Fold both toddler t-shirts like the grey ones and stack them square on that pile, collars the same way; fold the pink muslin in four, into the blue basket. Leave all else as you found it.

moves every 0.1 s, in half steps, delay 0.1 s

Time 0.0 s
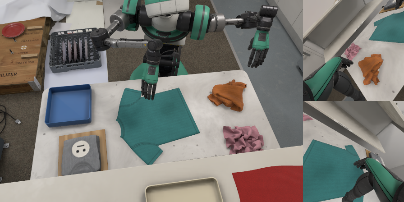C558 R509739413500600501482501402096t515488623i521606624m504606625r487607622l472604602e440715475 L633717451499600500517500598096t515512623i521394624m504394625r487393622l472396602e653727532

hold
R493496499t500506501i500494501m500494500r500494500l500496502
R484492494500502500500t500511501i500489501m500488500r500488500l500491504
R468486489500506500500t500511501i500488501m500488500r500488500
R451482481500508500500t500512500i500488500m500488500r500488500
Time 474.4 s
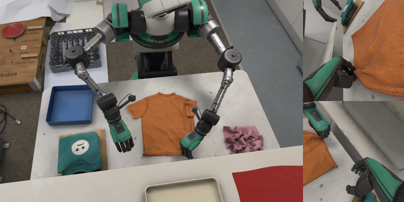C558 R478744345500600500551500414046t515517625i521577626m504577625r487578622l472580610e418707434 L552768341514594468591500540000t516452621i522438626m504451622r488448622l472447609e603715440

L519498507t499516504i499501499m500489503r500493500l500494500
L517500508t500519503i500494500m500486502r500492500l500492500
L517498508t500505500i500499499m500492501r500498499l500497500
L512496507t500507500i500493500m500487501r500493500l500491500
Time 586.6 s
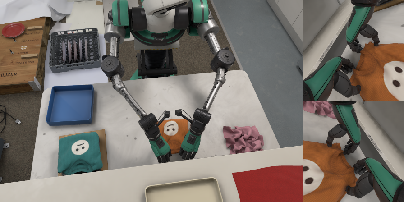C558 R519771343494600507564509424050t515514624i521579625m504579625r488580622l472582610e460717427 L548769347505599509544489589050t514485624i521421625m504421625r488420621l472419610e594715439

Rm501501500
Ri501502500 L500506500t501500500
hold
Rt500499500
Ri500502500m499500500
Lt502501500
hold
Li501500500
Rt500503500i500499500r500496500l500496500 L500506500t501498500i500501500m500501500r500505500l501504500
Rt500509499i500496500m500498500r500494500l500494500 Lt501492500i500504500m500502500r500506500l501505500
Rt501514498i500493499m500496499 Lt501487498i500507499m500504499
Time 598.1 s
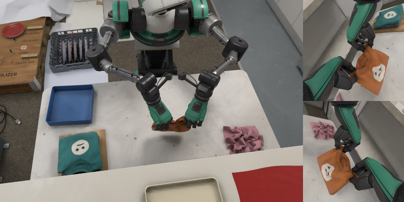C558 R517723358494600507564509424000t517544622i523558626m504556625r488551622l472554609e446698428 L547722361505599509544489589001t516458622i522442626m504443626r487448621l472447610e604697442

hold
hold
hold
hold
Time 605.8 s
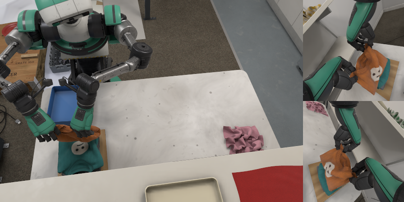C558 R409712340494600506569509428000t517544622i523558626m504556625r488551622l472554609e335694406 L439710345504599509539490591001t516458622i522442626m504443626r487448621l472447610e491691427

R477518507 L479514508
R484520503 L485520505
R490522502 L490524502
R494526501 L494526501
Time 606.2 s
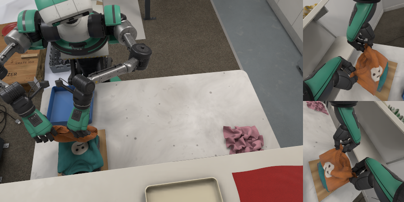C558 R406716341494600506569509428000t517544622i523558626m504556625r488551622l472554609e330697407 L435714346504599509538490592001t516458622i522442626m504443626r487448621l472447610e490693426

R496530502 L496528500e511512504
R496532502 L496530500e511512504
R496530500 L497530499
R496526497e515502495 L497528499
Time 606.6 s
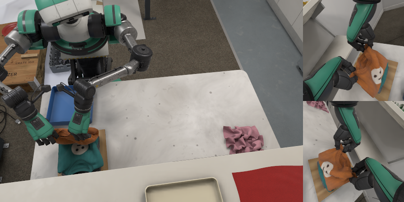C558 R405722340494600506569509428000t517544622i523558626m504556625r488551622l472554609e329700407 L434720345504599509538490592001t516458622i522442626m504443626r487448621l472447610e491695426

R499526494 L497524495
R499522489 L501522488
R502522486 L501522484
R502522481 L502522481
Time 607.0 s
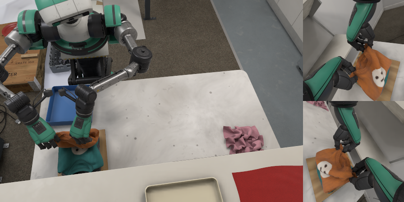C558 R405727338494600506569509428000t517544622i523558626m504556625r488551622l472554609e329701407 L435725343504599510538490592001t516458622i522442626m504443626r487448621l472447610e491697426

R504522480 L504520480498500501500
R502522481 L504520480
R503522483 L503522483
R502522486 L500522487
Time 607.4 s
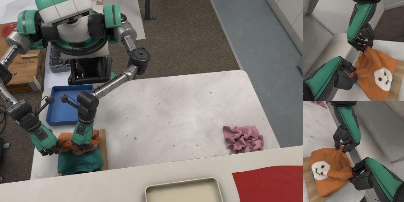C558 R407731333494600507569509428000t517544622i523558626m504556625r488551622l472554609e333703406 L436730338504600509538490592001t516458622i522442626m504443626r487448621l472447610e489699425

R500524487 L502524486
R501524488 L502524486
R501524488 L501522488
R501520488 L499520489
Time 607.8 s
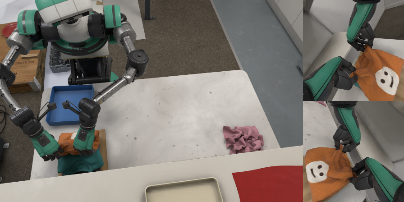C558 R408736330494600507569509428000t517544622i523558626m504556625r488551622l472554609e336705405 L437735335504600509538490592001t516458622i522442626m504443626r487448621l472447610e487701424

R500518491 L500520491
R500514496 L499516494
R499510498 L498510496
R498506501
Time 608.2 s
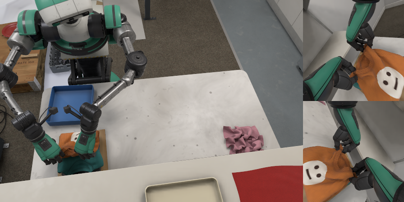C558 R408740328494600506569509428000t517544622i523558626m504556625r488551622l472554609e338706405 L437738332504600509538490592001t516458622i522442626m504443626r487448621l472447610e485703423

hold
hold
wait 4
R496502502 L499502503
R496504500 L500504500502500499500
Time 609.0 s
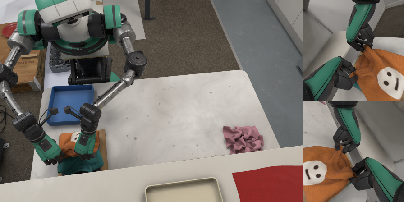C558 R408740327494600506569509428000t517544622i523558626m504556625r488551622l472554609e338706405 L437739332504600509538490592001t516458622i522442626m504443626r487448621l472447610e485703423

R496508497500498500500 L501508497
R498510496 L498508496
R500510496 L500510496
R500508496500500500500 L500510496
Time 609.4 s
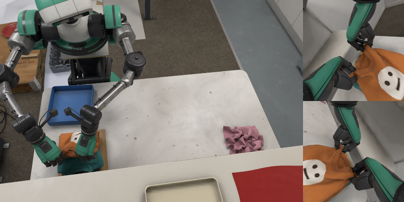C558 R408742326493600506569509429000t517544622i523558626m504556625r488551622l472554609e339706405 L438740331504599510538489592001t516458622i522442626m504443626r487448621l472447610e484704423

R499508498 L500510496
R499510498 L498510496
R498512496 L498510496
R498510496 L498510496
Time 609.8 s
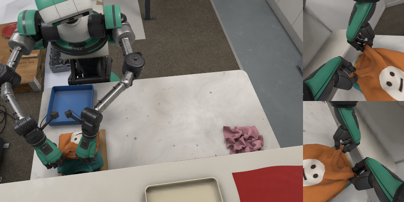C558 R409744325493600507569509429000t517544622i523558626m504556625r488551622l472554609e341707405 L438742330504599510538489592001t516458622i522442626m504443626r487448621l472447610e482704422

R499510498 L499510498
R499510498 L499510498
R497510499 L499510498
R497510499 L499510498499498498500
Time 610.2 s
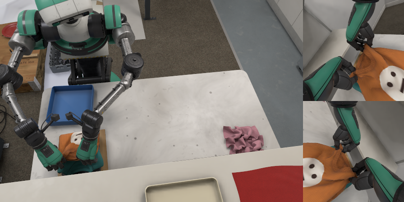C558 R409746323493600507569510429000t517544622i523558626m504556625r488551622l472554609e343707404 L439744329504599510538489592001t516458622i522442626m504443626r487448621l472447610e481705422

R499512498 L499510498
R499512498 L499510498
R497512499 L499512498
R497512499 L499512498
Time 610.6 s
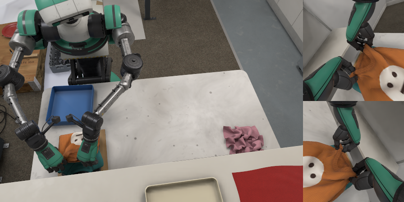C558 R409748322493600507569510429000t517544622i523558626m504556625r488551622l472554609e345708404 L439746327504599510537489592001t516458622i522442626m504443626r487448621l472447610e480706422

R497512499 L499510498
R498510501 L497510499
R498510501 L497512499
R498512501 L499512498
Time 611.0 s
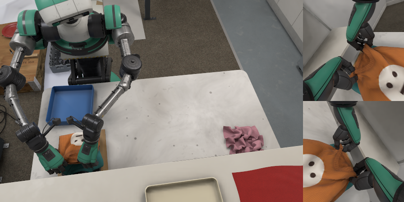C558 R410750321493600507569510429000t517544622i523558626m504556625r488551622l472554609e346709404 L439749326504599510537489592001t516458622i522442626m504442626r487448621l472447610e479707421

R498510501 L500510500
R498508501 L498508501
L498506501
R497504504
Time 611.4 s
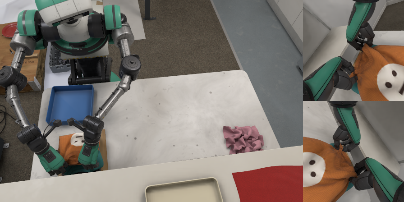C558 R410752320493600507569510429000t517544622i523558626m504556625r488551622l472554609e347709404 L439750326504599510537489592001t516458622i522442626m504442626r487448621l472447610e478707421

hold
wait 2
R497498504 L497498504
Rt501521490i497485494m500493497r500501500l500501500 L496498502t502479491i498516494m501508496r500499500l500498500
R499498503t499503498i498496498m500501500r500508500l500507501 L496498500t500496498i498504498m500500498r500492501l501494500
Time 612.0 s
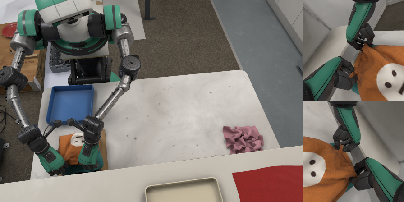C558 R410752320493600507569510429000t517544622i523558626m504556625r488551622l472554609e347710404 L439750326504599510537489592001t516458622i522442626m504442626r487448621l472447610e478707421

R501500502t498494501i499499499m500502500l499507500 L496500500t499505501i499501499m500499499r500492500l499492500
R501500502t499485502i500506500m500508501r500510500l500511500 L497500499t499514502i499493500m500493500r501493499l500488500
R501500502t499489502i500502500m500504500r500503500l501504500 L496500497t499510502i500498500m500498500r500496500l500495500
R501498502t499487501i500507500m500507500r500507500l501507500 L496498497t500514501i500492500m500493500r500492500l501493500
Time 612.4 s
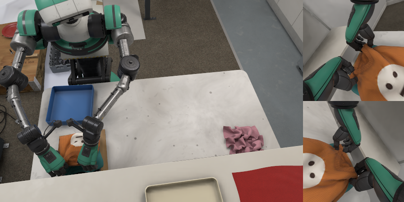C558 R410752320493600507569510429006t515538623i521559625m504559625r488559622l471561609e349709404 L439750325504599510537489592008t515463623i521440625m504440625r487441621l472439610e477707421

R503496501t500497500i500501500m500502500r500503500l501502500 L495496498t500508501i500498500m500499500r500496501l500498500
R503494501t500494500i500507500m500506500r500508500l500507500 L495494498t500512500i500493500m500493500r500492500l500492500
R501494502t500491500i500510500m500510500r500510500l500511500 L495494498t500510500i500490500m500490500r500490500l500490500
Rt500486500i500515500m500514500r500514500l500515500 L496496500t500511500i500486500m500486500r500486500l500486500
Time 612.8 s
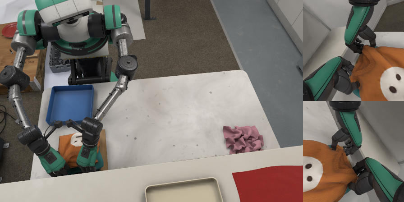C558 R411751319493600507569510429022t515528624i521565625m504565625r488565622l473567609e351708404 L438749323504599510537489592026t515476625i521434626m504435625r488435622l472433610e474706420

R498500505t500488500i500512500m500512500r500511500l500512500 Li500489500m500489500r500489500l500489499
Rr500507500 Lr500493500
hold
Ll500499500
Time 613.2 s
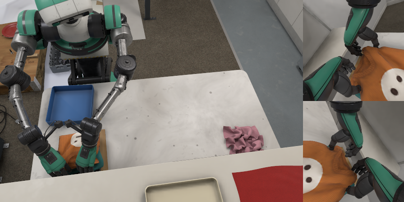C558 R412750319493600507569510429050t515514624i521579625m504580625r488579622l473582610e352708404 L438749323504599510537489592051t514486625i521420626m504421625r487421622l472418609e473706420

Rr500501500
R495500504
hold
R498500505502498499500
hold
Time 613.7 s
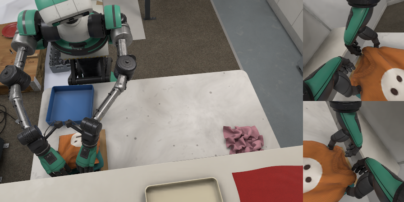C558 R412750318493600507569510429052t515513624i521580625m504580625r488581622l472583610e352707404 L438749323504599510537489592052t514487625i521420626m504420625r487419622l472417609e473706420

R498500505500500500500
R496500506
R496496506 L499496503498500501500
R495490504496502497500 L499490503
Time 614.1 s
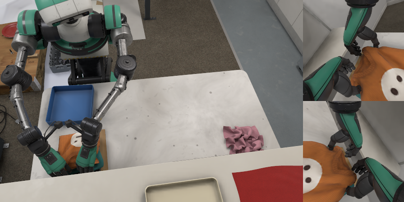C558 R412750318493599507570510429052t515513624i521580625m504580625r488581622l472583610e354707404 L438749323504599510537489592052t514487625i521420626m504420625r487419622l472417609e473706420

R495478503496502495500 L501480502496500502500
R492470502493502494500 L501470502493500503500
R491464504493502494500 L505464502491498504500e527488505
R486464507493504494500e488484499 L509464505491498504500
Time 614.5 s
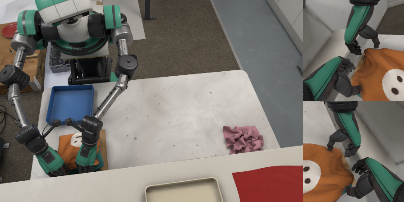C558 R412746317496600504569506428052t515513624i521580625m504580625r488581622l472583610e351706404 L438745322503600506537493592052t514487625i521420626m504420625r487419622l472417609e475705420

R478464510495504494500 L511464510493498503500
R473466517496502495500 L515466517495498503500
R468470522496502497500 L520470524496498502500
R463472529496502497500 L525472530496498502500
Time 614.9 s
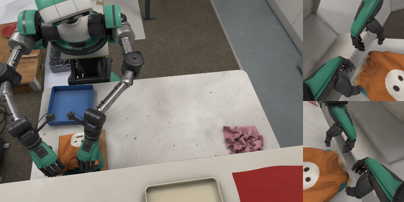C558 R408738319499600500568500426052t515513624i521580625m504580625r488581622l472583610e342705405 L441737324500600501536499593052t514487625i521420626m504420625r487419622l472417609e483702423

R460476532498502496500 L528476535496498502500
R459482535498502496500 L529480537496498502500
R464490532498502496500 L524486531498498501500
R472496524 L516492524
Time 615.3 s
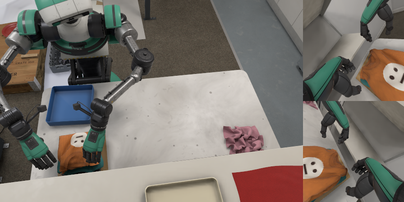C558 R400732324501600497566497425052t515513624i521580625m504580625r488581622l472583610e329705407 L447731330499600497534503594052t514487625i521420626m504420625r487419622l472417609e494702428

R481498516 L508498516500500500500
hold
R497502504500500500500
hold
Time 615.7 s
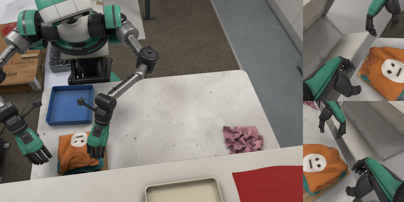C558 R396731328502600497566496425052t515513624i521580625m504580625r488581622l472583610e323706409 L450730333499600497534504594052t514487625i521420626m504420625r487419622l472417609e498703430

hold
Lt505498500i500496500m500499500
Lt531482498i501481498m500487502r500495500l500499500
L499500503t551459485i503459489m500462499r499483500l497491498
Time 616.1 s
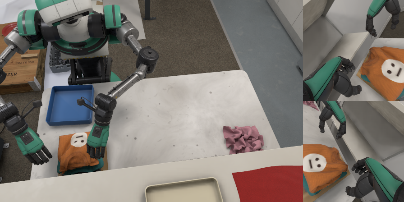C558 R397731327502600497566496425052t515513624i521580625m504580625r488581622l472583610e323706409 L450730333499600497534503594052t517486625i521418626m504419625r487419622l472417609e498703430

Lt549438468i504451481m500442487r497460494l494482494
Lt520431455i504458476m500444477r496446480l490467482
Lt493445462i503478483m501464478r496455477l491470480
Lt485469478i502490490m501486489
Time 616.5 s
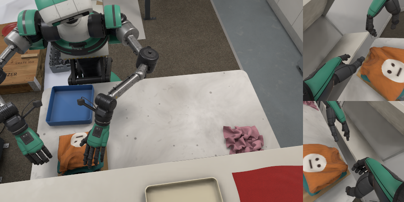C558 R397731327502600497566496425052t515513624i521580625m504580625r488581622l472583610e323706409 L450730333499600497534503594043t572418589i525364605m504357611r484371611l464392599e498703430

Lt488487492i501495494m500494494r499491491l497492492
Lt493496499l499497496
R494500505 L495504503498498501500t496498499m500498498
R489498510499502498500 L491508504496496502500
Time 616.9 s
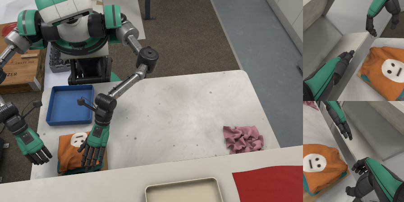C558 R397731328502600497566496425052t515513624i521580625m504580625r488581622l472583610e323706409 L450730333499600497534504594030t557397575i527357597m504347602r482355598l460378586e498703430

R484496517499504498500 L488516508492494502500
R475492523497508499500 L483526510487492502500
R470490530496510497500e473494513 L480534514483488501500
R464488537496510497500 L476538516481486502500e524524517
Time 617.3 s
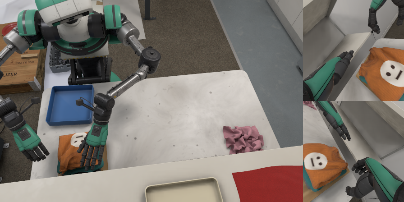C558 R393730331503600495562494422052t515513624i521580625m504580625r488581622l472583610e319707411 L448734334498599489528511595029t556396574i527357597m504347602r482355597l460378585e501705432

R461488539498510496500 L472540516479486503500e521522517
R461488539498510496500 L470542516479486503500
R463488538497510499500 L472544516480486505500
R463488538497510499500 L472542516480486505500
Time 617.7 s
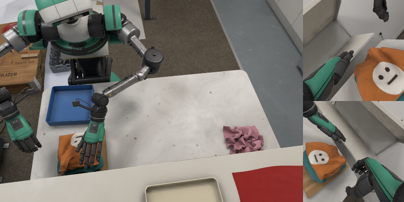C558 R385727339505600492556491418052t515513624i521580625m504580625r488581622l472583610e308706417 L442743336498596474517526595029t556396574i527357597m504347602r482355597l460378585e505710435

R463486538498510496500 L472542516479486503500
R463486538498512496500 L472542516479486503500
R463488535496510497500 L471540514481486502500
R466490532496508497500 L475536512483488501500
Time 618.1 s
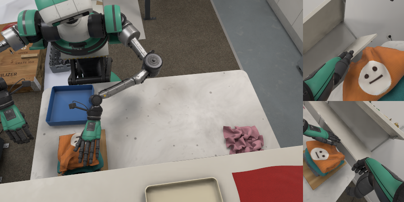C558 R378723346506599489549488414052t515513624i521580625m504580625r488581622l472583610e299706424 L437751339498591459506541591029t556396574i527357597m504347602r482355597l460378585e504718436

R473492526499508498500 L480530509486490502500
R480496518 L486522509490494502500e497516504
R488498512500502500500 L489512505494496501500
L495504503
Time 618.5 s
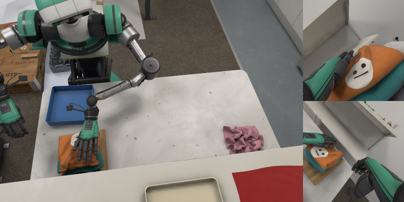C558 R373721351506599488545486412052t515513624i521580625m504580625r488581622l472583610e294705430 L433757340500587451499549587029t556396574i527357597m504347602r482355597l460378585e502725436

hold
hold
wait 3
L500502500
hold
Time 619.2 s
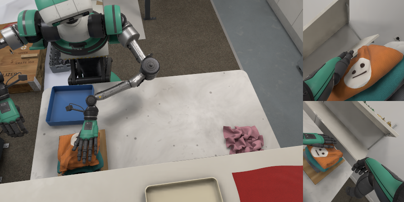C558 R372721351506599488544486411052t515513624i521580625m504580625r488581622l472583610e293705430 L433757340500587450499550587029t556396574i527357597m504347602r482355597l460378585e501725436

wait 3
L498502501
L498506501
L496510502
L497512504
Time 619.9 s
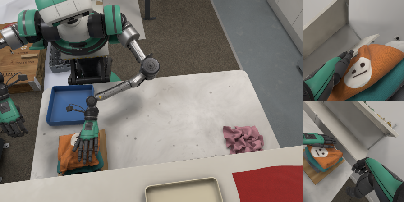C558 R372721351506599488544486411052t515513624i521580625m504580625r488581622l472583610e293705430 L433757340500587450499550587029t556396574i527357597m504347602r482355597l460378585e501725436

L497512504
L499514503
L498514501
L498512501
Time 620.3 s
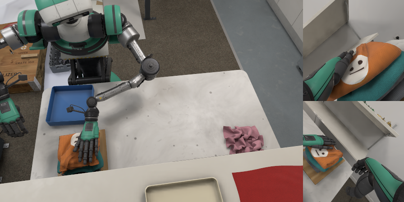C558 R372721351506599488544486411052t515513624i521580625m504580625r488581622l472583610e293705430 L433760340500587450499550587029t556396574i527357597m504347602r482355597l460378585e501727436

L496512502
L496512502
L496512502
L499512503
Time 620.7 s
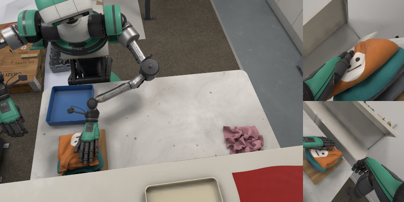C558 R372721351506599488544486411052t515513624i521580625m504580625r488581622l472583610e293705430 L433763340500587450499550587029t556396574i527357597m504347602r482355597l460378585e501728437

L499512503
L498512501
L496512502
L497514504
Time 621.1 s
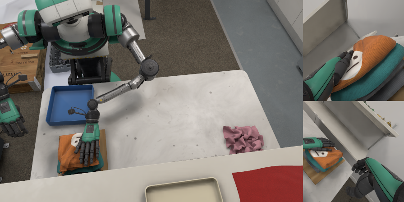C558 R372721351506599488544486411052t515513624i521580625m504580625r488581622l472583610e293705430 L433765340500587450499550587029t556396574i527357597m504347602r482355597l460378585e501729437

L499514503
L498512501
L498512501
L496514502
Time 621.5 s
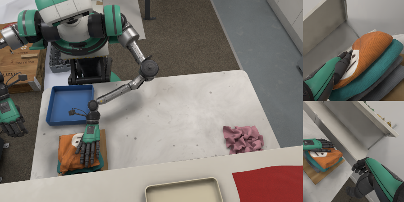C558 R372721351506599488544486411052t515513624i521580625m504580625r488581622l472583610e293705430 L433767340500587450499550587029t556396574i527357597m504347602r482355597l460378585e500730437

L496514502
L498514501e505498502
L498514501
L498514501
